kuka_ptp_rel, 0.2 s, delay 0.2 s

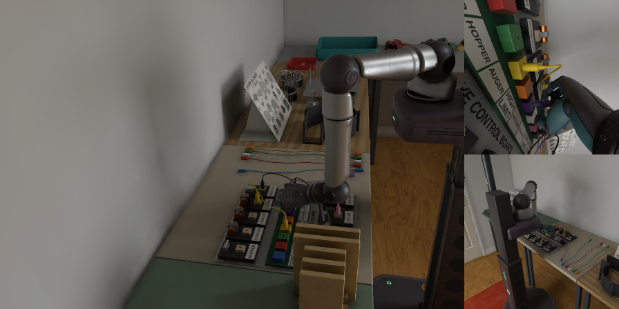R joints -43 84 0 97 72 -62 -54, 461 127 46, 22 -69 -69, 97 20 11, 2, tips 17 34 106, 18 57 108, 7 45 63, -10 42 57, -22 42 51. Torso joints 869. Base. Camera 279 1360 885, 25 -85 -46, -97 -25 -6

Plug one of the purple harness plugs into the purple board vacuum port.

GRIP(0.0)
SET_thumb({thumb_x 2.0, thumb_y 16.0, thumb_z -13.0})
SET_index({index_x 3.3, index_y -13.1, index_z -13.9})
SET_middle({middle_x 0.0, middle_y 0.0, middle_z 1.1})
SET_ring({ring_x 0.1, ring_y 0.0, ring_z 1.0})
